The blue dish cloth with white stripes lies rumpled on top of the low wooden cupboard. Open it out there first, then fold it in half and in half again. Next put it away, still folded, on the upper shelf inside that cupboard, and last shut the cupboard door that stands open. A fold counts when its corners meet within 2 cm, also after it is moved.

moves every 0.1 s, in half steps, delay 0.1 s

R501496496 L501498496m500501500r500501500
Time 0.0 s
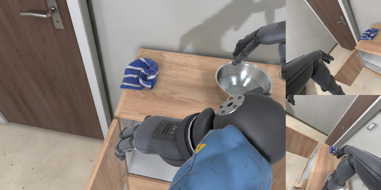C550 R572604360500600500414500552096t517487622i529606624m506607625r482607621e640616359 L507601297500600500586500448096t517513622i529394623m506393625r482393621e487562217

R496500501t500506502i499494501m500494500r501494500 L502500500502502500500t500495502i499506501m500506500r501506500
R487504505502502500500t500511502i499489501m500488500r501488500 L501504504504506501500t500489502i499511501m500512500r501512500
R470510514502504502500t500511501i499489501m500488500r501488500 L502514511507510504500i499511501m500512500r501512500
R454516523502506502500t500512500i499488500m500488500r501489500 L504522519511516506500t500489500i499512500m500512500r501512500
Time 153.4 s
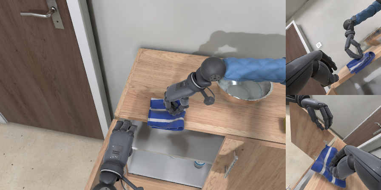C550 R527671377508600498402508520000t517542621i524554623m506555623r487553621e625625368 L488668351516559579488581443012t517468624i525439624m506439624r486439621e462658224

R503434505502510511500t500482502i501513501m500514501r498518501
R503446505502508509500i501513501m500512501r499514500
R502468500
R500488498502502500500r500504499
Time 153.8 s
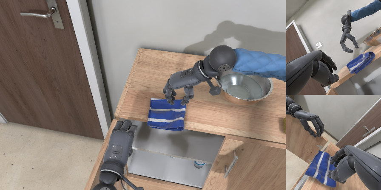C550 R527658378500600500404500527027t517525624i525568625m506569625r485569622e627626367 L488668351516559579488581443012t517468624i525439624m506439624r486439621e462658224

hold
R501498496500500500500t500499500r500501500
Rt500499500i500501500r500501500 L498496498
R499496494500502500500t500493500i501507500m500506500r499506500 L489496496
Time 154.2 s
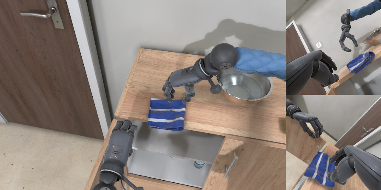C550 R527657378500600500404500527031t517523624i526570625m506571625r485571621e627626367 L488668351516559579488581443012t517468624i525439624m506439624r486439621e462658224

R496496491502502502500t500488500i501512500m500512500r499511500 L475494495498502502500
R491496484501504504500t500485500i501514500m500515500r499513500 L452492494496504501500
R488496479501506504500r499510500 L434490495496506501500
R484496476503508505500 L416490493496506501500
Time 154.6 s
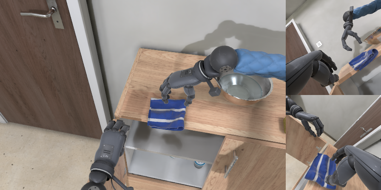C550 R525657376498600501405498530056t517511624i527583625m506583625r484583621e626626367 L480667351518560578486580441012t517468624i525439624m506439624r486439621e461657224

R483498472503508507500 L408488491496506501500e506496511
R485498472501508506500 L414488492496506501500e508492520
R488496477501506506500 L428490493496506501500e509486526
R491496484501504504500 L446490493496504501500e509484526
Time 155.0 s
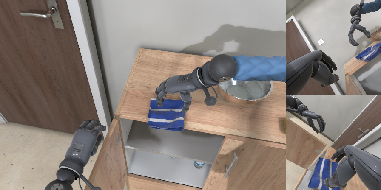C550 R522657371494600502407493535062t517507624i527586625m506586625r484586621e625623367 L461666350521563575483577439012t517468624i525439624m506439624r486439621e461655225

R494496489502504502500 L466492495498502502500e510488520
L484494497
R501498496
L503496496
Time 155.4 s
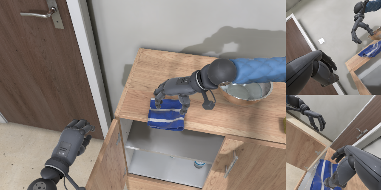C550 R520657369492600503408492537062t517507624i527586625m506586625r484586621e624622368 L454665349522564573481576438012t517468624i525439624m506439624r486439621e462653228

hold
hold
hold
L503498496
R502496500
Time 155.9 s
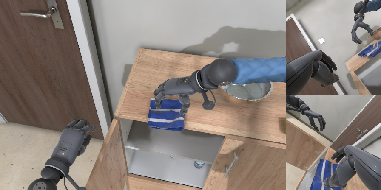C550 R520657369492600503408492537062t517507624i527586625m506586625r484586621e624622368 L455665349522565573481576438012t517468624i525439624m506439624r486439621e462653228

hold
L503496496
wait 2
R501494496 L503494496
R501486496e498486500 L503486496e509488508
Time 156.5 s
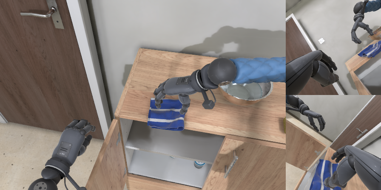C550 R521657370492600503408492537062t517507624i527586625m506586625r484586621e624622368 L455665349522565573481576438012t517468624i525439624m506439624r486439621e462653228

R503476496e500470498 L503474495e514474509
R503468496e501452494 L503464495e520464512
R503460496502500502500e501438494 L503460495e525458515
R501454496e502426492 L501454496e529450518
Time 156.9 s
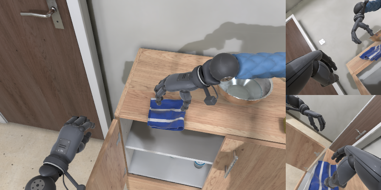C550 R521651369492600503408491537062t517507624i527586625m506586625r484586621e625614366 L455659349522564573481576438012t517468624i525439624m506439624r486439621e465645229

R501446496e500420492 L503444496e531442519
R502442498e498420489 L503442496502500502500e530440521
R502450498e498424491 L501450496e534442523
R501454496e498428491 L501454496500500500500e538442526
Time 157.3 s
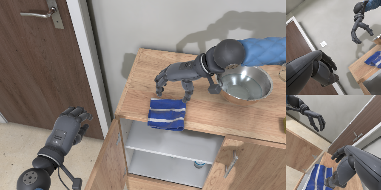C550 R521639369491600504408490537062t517507624i527586625m506586625r484586621e626598364 L455647349521564574480577439012t517468624i525439624m506439624r486439621e471633232

R501456496e496430491 L501454496e541442529
R500458498e496432491 L503454495e539442528
R500456498e496434491 L508448491500500502500e530444514
R503458496e496438491 L510440490501500504500e521446506
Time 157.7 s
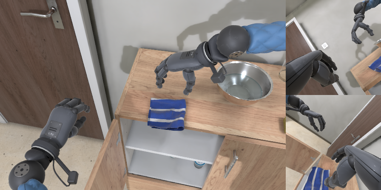C550 R521631369491600504408491537062t517507624i527586625m506586625r484586621e626587363 L455639349522564574480577439012t517468624i525439624m506439624r486439621e477623235

R503460496e495440493 L511438488e520446504
R500458498e493438493 L513434488504500503500e516446501
R500458498e493438493 L512434490504500503500e516446501
R501458496e493442493 L510438490501500504500e516448501
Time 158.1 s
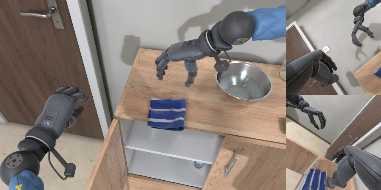C550 R521623369491600504408491537062t517507624i527586625m506586625r484586621e626574361 L457625348520563575478577440012t517468624i525439624m506439624r486439621e480612235

R501460496e493446493 L510442490501500504500e514452501
R501462496e493448494 L510442490e513454499
R500462498e493452494 L510444490502500502500e513454499
R500464498500500500500e493454496 L508448489504500503500e516456503
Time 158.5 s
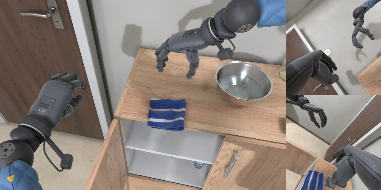C550 R521615369491600504408491537062t517507624i527586625m506586625r484586621e626562359 L458613347519563575477577441012t517468624i525439624m506439624r486439621e482601234

R501462496e493452494 L508446489e514456501
R503466496e493454494 L510450490502500502500e514458503
R501464496e493454496 L510448490e512456500
R500462498e491454496 L510448490502500502500e512456500
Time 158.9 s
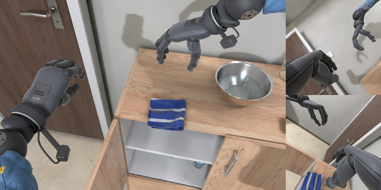C550 R521607369491600503408491537062t517507624i527586625m506586625r484586621e626552357 L459602347517563576475578442012t517468624i525439624m506439624r486439621e484591234

R500462498e493454496 L508446489e512454500
R501464496e493456496 L508450489502500502500e514456503
R501462496e493456496 L510448490e512456502
R500464498e491456496 L510450490502500502500e512458502
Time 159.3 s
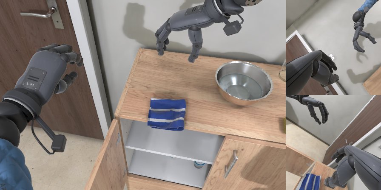C550 R521599369491600503408491537062t517507624i527586625m506586625r484586621e625540356 L461590346516562577474578443012t517468624i525439624m506439624r486439621e486579233

R500464498e491456496 L510450490e514456503
R501468496e490456498 L510456490e519454508
R501474496500500500500e490460498 L508466491e524458513
R500486498e490474498 L506480493e518476510
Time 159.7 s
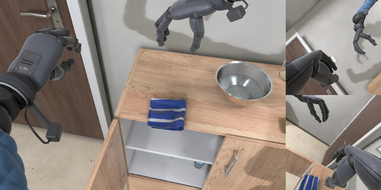C550 R520593370491600503408491537062t517507624i527586625m506586625r484586621e624533355 L462581345516562577473578443012t517468624i525439624m506439624r486439621e488572233

Le507492504
hold
R501492496500500500500 L502494492502500502500
hold
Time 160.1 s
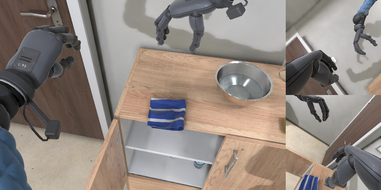C550 R520593370492600503408491537062t517507624i527586625m506586625r484586621e623530355 L462580345516562577473578443012t517468624i525439624m506439624r486439621e490569234

hold
hold
hold
R502496498499498504500
R504496501500496508500e508504502
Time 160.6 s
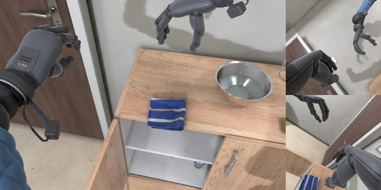C550 R520592370492600503408491537062t517507624i527586625m506586625r484586621e624530355 L462580345515562577473578443012t517468624i525439624m506439624r486439621e490569234

R503494505500494512500
R503494507499492514500e518514504
R505494507500492518500e522518502 L506496493
R504490509499490522500e528526504
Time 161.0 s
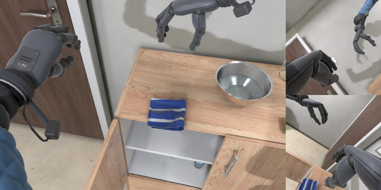C550 R520592372482598502407482532062t517507624i527586625m506586625r484586621e629534355 L462580345515562577473578443012t517468624i525439624m506439624r486439621e490569235

R504490509501490527500e530530504
R503490513503490533500e532534503
R503486513504492538500e532540503
R503484513506494540500e532548503
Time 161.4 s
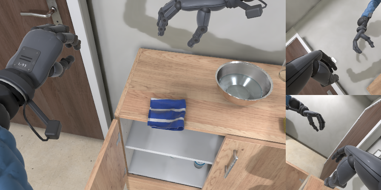C550 R520590375460592501411461525062t517507624i527586625m506586625r484586621e637542356 L462580345515562577472578443012t517468624i525439624m506439624r486439621e490569235

R504482511508496542500e530552502
R503482513509498545500e526560501
R505480513512502549500e522564501
R507482514512508551500e516568499
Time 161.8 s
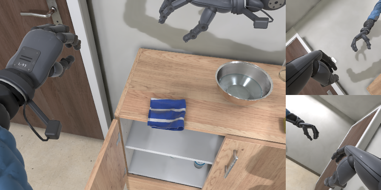C550 R519586378435576504426436520062t517507624i527586625m506586625r484586621e642552356 L462580345515562577473578443012t517468624i525439624m506439624r486439621e490569235

R508482512514514550500 Le498504498
R510484510514518550500e507584495
R512486511512524549500e499596496
R511488508513528548500e491596494
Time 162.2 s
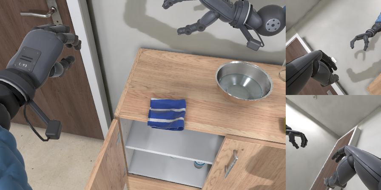C550 R520583383413546517457411518062t517507624i527586625m506586625r484586621e645566356 L462580345515562577473578443012t517468624i525439624m506439624r486439621e489569234

R511496506510534543500e479594494
R509506504504538540500e469590494
R504522501499540533500e458586493
R497538495496542522500e451580492
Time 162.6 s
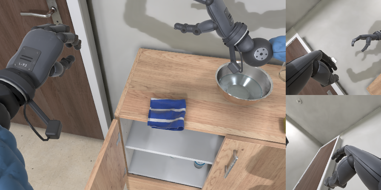C550 R522582386412511545497402518062t517507624i527586625m506586625r484586621e639590354 L462580345515562577473578443012t517468624i525439624m506439624r486439621e490569234

R490550488489542512500e440570492
R482558478487540503500e434560493
R478560469489536496500e432550494
R475558462488532489500e432542492
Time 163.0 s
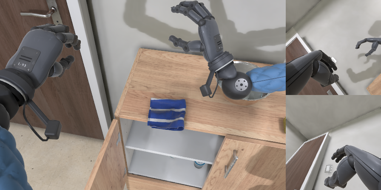C550 R520592385426509567510403524062t517507624i527586625m506586625r484586621e630600353 L462580345515562577472578443012t517468624i525439624m506439624r486439621e490569235

R474554456489528485500e432532492
R473550452489524483500e432526492
R476544448490520482500e434520493
R478538447492518480500e438514491
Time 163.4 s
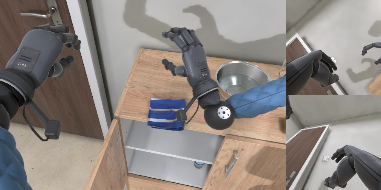C550 R515606377444521580507405530062t517507624i527586625m506586625r484586621e615608351 L462580345515562577473578443012t517468624i525439624m506439624r486439621e490569235

R482530449494516480500e442510492
R485524452496512481500e446506493
R488520457498510481500e455502493
R490514461499508484500e459500492
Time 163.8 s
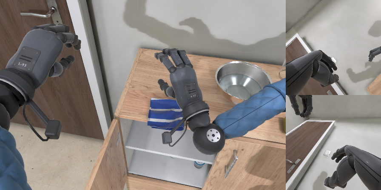C550 R511614366458532585497406534062t517507624i527586625m506586625r484586621e603610350 L462580345515562577473578443012t517468624i525439624m506439624r486439621e490569234

R494510468499506485500e467500493
R497506475500506490500e475500495
R498502481501504494500e480500496
R498500489501502496500
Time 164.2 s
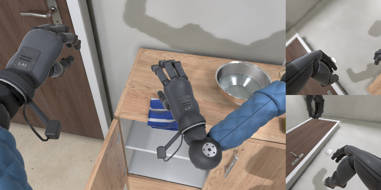C550 R510617359467537587489407535062t517507624i527586625m506586625r484586621e596610348 L462580345515562577473578443012t517468624i525439624m506439624r486439621e490569235

hold
R501496496
hold
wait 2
Re509520488
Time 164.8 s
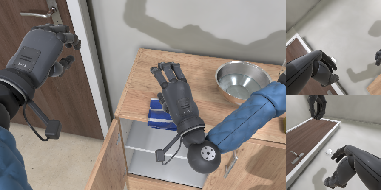C550 R509618358468537587487407535062t517507624i527586625m506586625r484586621e594610348 L462580345515562577473578443012t517468624i525439624m506439624r486439621e490569235

Re520540473
Re523548466
R500496498500500500500e522548462
Re521550457
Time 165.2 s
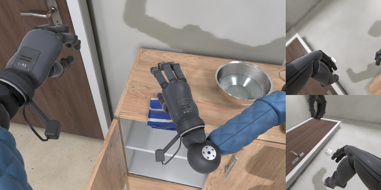C550 R509618358468537587487407535062t517507624i527586625m506586625r484586621e598617343 L462580345515562577472578443012t517468624i525439624m506439624r486439621e490569235

Re520548453
Re517546448
Re515544446
Re512544441
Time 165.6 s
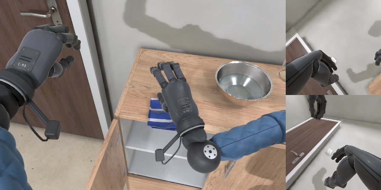C550 R509618358468538587487407536062t517507624i527586625m506586625r484586621e604630330 L462580345515562577472578443012t517468624i525439624m506439624r486439621e490569235

Re509542437
Re506540432
Re501536427
Re497532424
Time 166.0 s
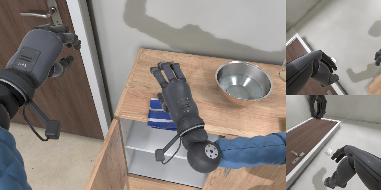C550 R509618358468538587487407536062t517507624i527586625m506586625r484586621e605639315 L462580345515562577473578443012t517468624i525439624m506439624r486439621e490569234

Re494528421
Re490522418
R503498496e488516430
Re491508463
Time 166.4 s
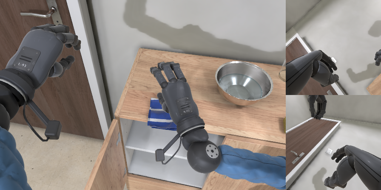C550 R509618358468538587487407535062t517507624i527586625m506586625r484586621e604643302 L462580345515562577473578443012t517468624i525439624m506439624r486439621e490569235

hold
hold
hold
hold
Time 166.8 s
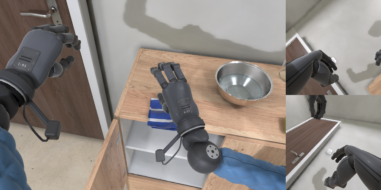C550 R509618358468538587487407535062t517507624i527586625m506586625r484586621e604644297 L462580345515562577473578443012t517468624i525439624m506439624r486439621e490569234

R499500494500502500500
R498506491502506500500e490496508
R499516487502512500500e483494515
R497522483502518500500e475494513
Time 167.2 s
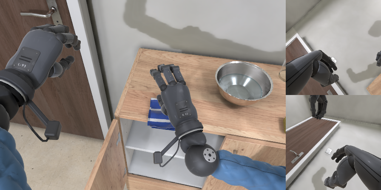C550 R509620357472537589489407535062t517507624i527586625m506586625r484586621e602644298 L462580345515562577473578443012t517468624i525439624m506439624r486439621e490569235

R494528478502522500500e464494507
R495532476502524500500e459494502
R495530476502522500500e458492504
R496524479502520500500e462492506
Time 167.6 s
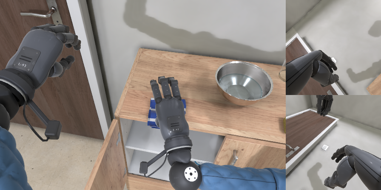C550 R508626353486535592495406535062t517507624i527586625m506586625r484586621e597643299 L462580345515562577473578443012t517468624i525439624m506439624r486439621e490569235

R497516485502514500500e470492506
R498510489502508500500e481494504
R501504494500504500500e489496504
hold
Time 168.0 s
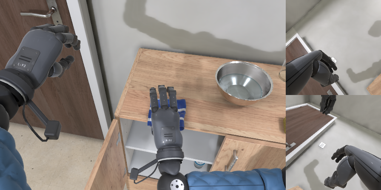C550 R508630350495534594498406534062t517507624i527586625m506586625r484586621e591641300 L462580345515562577473578443012t517468624i525439624m506439624r486439621e490569235

hold
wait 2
R502500498 L504500493
R502508500e496510501 L503508495e493516494
R500520500e496522501 L505520495e484534490
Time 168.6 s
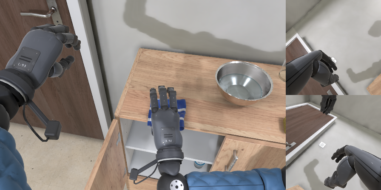C550 R508631351495534594498406534062t517507624i527586625m506586625r484586621e591641300 L462580345515562577473578443012t517468624i525439624m506439624r486439621e490569234

R500530498e496534501 L503532495e478548487
R500538498e496540501 L501538494e478552487
R500548498e496544501 L503548495500500498500e482556490
R500548498e496544501 L503548496e483556492
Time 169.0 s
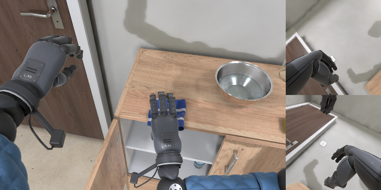C550 R508639351495534594498406534062t517507624i527586625m506586625r484586621e590651300 L462589345515562577473578443012t517468624i525439624m506439624r486439621e484582231

R502542498e498544502 L503542496e481554492
R502536498e497544504 L503538495e481550492
R502536498500500498500e495542503 L503536495e483548492
R500538498e495542503 L503538496e485546495
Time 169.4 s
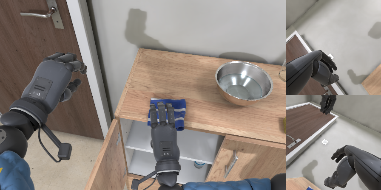C550 R508648351495534594498406534062t517507624i527586625m506586625r484586621e591658301 L462599345516562577473578443012t517468624i525439624m506439624r486439621e480591228

R500538498e495542503 L503536496e484546497
R500538498e495542503 L503536496e484546497
R502536498e495542503 L503534496e484544497
R502536498e495542503 L503536496e482544496
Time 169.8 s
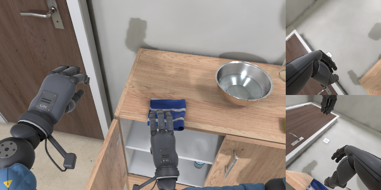C550 R508658351495534594497406534062t517507624i527586625m506586625r484586621e590668301 L462608345516562577473578443012t517468624i525439624m506439624r486439621e476601226

R502536498e495542503 L503536496e482544496
R502536498e495542503 L503538496e482544496
R500536498e495542503 L503536496e484542499
R500536498e495542503 L503534496e484542499
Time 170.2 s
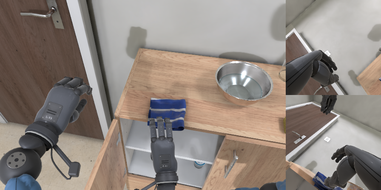C550 R508667351495534594497406534062t517507624i527586625m506586625r484586621e590680302 L462618345516562577473578443012t517468624i525439624m506439624r486439621e470613224

R502534498e495542503 L503534496e482542498
R502534498e495542503 L505534497e482540498
R502534498e495542503 L503532496e482538498
R502530498e495542505 L503526496e480534498
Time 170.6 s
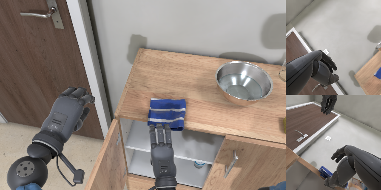C550 R508676351495534594497406534062t517507624i527586625m506586625r484586621e590689302 L462626345516562577473578443012t517468624i525439624m506439624r486439621e466622222

R502520498e494540507 L505520497e480528498
R502506498500500502500e493524505 Le488514500
L505498497500500502500
hold
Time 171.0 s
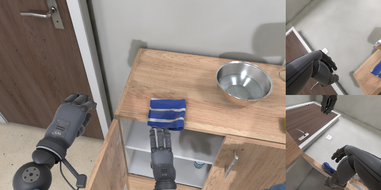C550 R508680351495535594498406535062t517507624i527586625m506586625r484586621e590695303 L462630345516562577473578443012t517468624i525439624m506439624r486439621e462626221

hold
hold
hold
R502502509502504500500t500505500i500497500m500495500r500495500 L502512492499502496500
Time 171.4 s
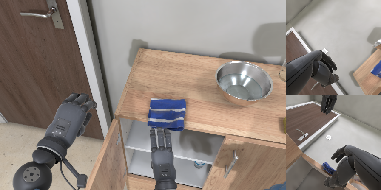C550 R508680351494535594498406534062t517507624i527586625m506586625r484586621e590694303 L462630345515562577473578443012t517468624i525439624m506439624r486439621e462625221

R506504520502506500500 L499530485496502491500
R507508534500508500500i500496500 L496552481492504488500
R509510545500508500500i500500499m500499500r500496500 L499566477493506486500
R511508547500506500500t500507499i500497499m500498499 L500566482494506489500
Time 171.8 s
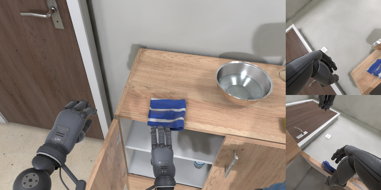C550 R509681355498534594500406534055t517511624i527583625m506582625r484582621e589694304 L462636342520563575476577441012t517468624i525439624m506439624r486439621e462629219

R512504543500504500500t500503500i500496500m500497500 L501556484497506493500
R510500541t500504500m500498500e501492535 L504546489498506498500
R509498537t500499500m500498500e502490539 L504542489
R509498535 L504538491500504500500
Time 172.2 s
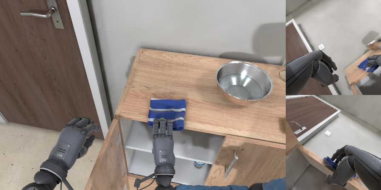C550 R511683365502534594500406534047t517516624i526579625m506580625r485579621e590693310 L462650339527564572478577440012t517468624i525439624m506439624r486439621e464637219

R508498528t500502500i500497500m500497500r500497500 L504532491
R505494517t500501500i500499500m500499500r501494500 L503520495500502500500
R503492507t500506500i500496500m500499500 L501510496
R503494496t500503500i500495500m500496500
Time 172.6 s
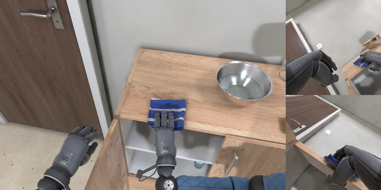C550 R513682372501534594501406534044t517516623i526577625m506577625r485576621e591692314 L462657338529564571477577440012t517468624i525439624m506439624r486439621e465641219

R500494490t500504500m500495500r500498500
R499494485t500503500m500495500
R499494485i500498500m500500499r500495500
R499496487t500508499i500495499m500499500r500495500
